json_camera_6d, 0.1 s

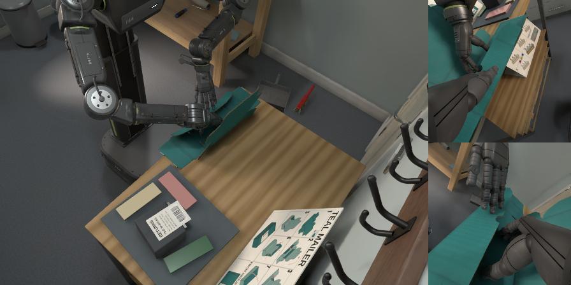R -23 -54 1285, -7 56 83, 70 -56 44, 64, tips 12 5 106, 17 82 106, 3 79 105, -10 83 102, -24 83 88. L -56 -194 1358, -11 42 90, -27 -89 38, 27, tips 47 -87 63, 23 -121 82, 6 -132 82, -18 -126 77, -33 -100 75. Base. Camera 1868, 7 -56 -83
{"right": {"position": [-0.023, -0.054, 1.285], "rotation": [-0.706, -0.614, 0.353, 0.704, -0.556, 0.442], "gripper": 0.064, "thumb": [0.012, 0.005, 0.106], "index": [0.017, 0.082, 0.106], "middle": [0.003, 0.079, 0.105], "ring": [-0.010, 0.083, 0.102], "little": [-0.024, 0.083, 0.088]}, "left": {"position": [-0.056, -0.194, 1.358], "rotation": [-0.957, 0.199, -0.213, -0.268, -0.887, 0.376], "gripper": 0.027, "thumb": [0.047, -0.087, 0.063], "index": [0.023, -0.121, 0.082], "middle": [0.006, -0.132, 0.082], "ring": [-0.018, -0.126, 0.077], "little": [-0.033, -0.100, 0.075]}, "base": [0.000, 0.000, 0.000]}

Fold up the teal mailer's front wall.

{"right": {"position": [-0.026, -0.048, 1.293], "rotation": [-0.708, -0.616, 0.345, 0.702, -0.563, 0.436], "gripper": 0.072, "thumb": [0.013, -0.002, 0.105], "index": [0.017, 0.083, 0.106], "middle": [0.004, 0.081, 0.106], "ring": [-0.010, 0.084, 0.102], "little": [-0.023, 0.084, 0.089]}, "left": {"position": [-0.053, -0.185, 1.370], "rotation": [-0.954, 0.204, -0.220, -0.271, -0.900, 0.341], "gripper": 0.026, "thumb": [0.047, -0.087, 0.063], "index": [0.023, -0.121, 0.082], "middle": [0.001, -0.131, 0.083], "ring": [-0.019, -0.126, 0.075], "little": [-0.033, -0.103, 0.071]}, "base": [0.000, 0.000, 0.000]}
